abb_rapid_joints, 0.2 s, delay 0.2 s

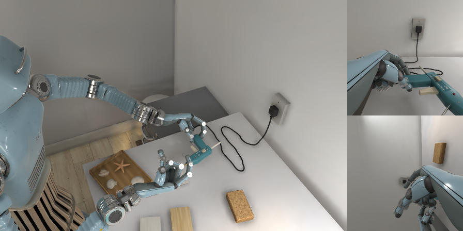R joints 25 33 -22 120 21 -20 149, 576 -10 251, 13 81 57, 93 10 -35, 41, tips 17 44 128, 17 134 128, 7 69 81, -9 63 72, -21 61 63. L joints 30 54 -27 109 7 -55 107, 656 238 68, 41 -52 -75, -82 -56 -6, 25, tips 16 -70 128, 25 -111 127, 7 -112 127, -10 -64 58, -22 -62 51. Torso joints 291. Camera 593 -627 1043, -2 71 -70, 100 4 1
T_ROB_R: MoveAbsJ [25.1,32.9,-21.9,120.2,20.7,-19.6,149.4], vmax, fine, tool0;
T_ROB_R: g_MoveTo 40.6;
T_ROB_R: Set_thumb [16.6,44.3,127.7];
T_ROB_R: Set_index [16.7,133.6,127.6];
T_ROB_R: Set_middle [6.8,69.2,81.1];
T_ROB_R: Set_ring [-9.2,62.6,71.7];
T_ROB_R: Set_little [-20.9,61.0,62.7];
T_ROB_L: MoveAbsJ [30.4,53.8,-27.2,109.0,7.3,-55.3,106.5], vmax, fine, tool0;
T_ROB_L: g_MoveTo 25.1;
T_ROB_L: Set_thumb [16.2,-69.7,127.7];
T_ROB_L: Set_index [25.4,-111.1,127.4];
T_ROB_L: Set_middle [7.0,-111.6,126.9];
T_ROB_L: Set_ring [-10.1,-64.3,58.0];
T_ROB_L: Set_little [-22.0,-62.3,51.3];
Set_torso [290.5];

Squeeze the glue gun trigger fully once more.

T_ROB_R: MoveAbsJ [25.1,32.9,-22.0,120.2,20.7,-19.5,149.4], vmax, fine, tool0;
T_ROB_R: g_MoveTo 39.9;
T_ROB_R: Set_thumb [16.2,44.1,127.8];
T_ROB_R: Set_index [16.6,133.8,127.7];
T_ROB_R: Set_middle [6.9,68.8,81.2];
T_ROB_R: Set_ring [-9.4,62.5,70.6];
T_ROB_R: Set_little [-19.8,60.8,62.2];
T_ROB_L: MoveAbsJ [28.5,49.7,-29.0,104.8,-0.1,-52.9,107.9], vmax, fine, tool0;
T_ROB_L: g_MoveTo 10.1;
T_ROB_L: Set_thumb [17.7,-85.2,124.3];
T_ROB_L: Set_index [24.1,-101.3,125.8];
T_ROB_L: Set_middle [6.3,-101.7,124.7];
T_ROB_L: Set_ring [-10.3,-64.1,58.4];
T_ROB_L: Set_little [-21.1,-61.6,51.8];
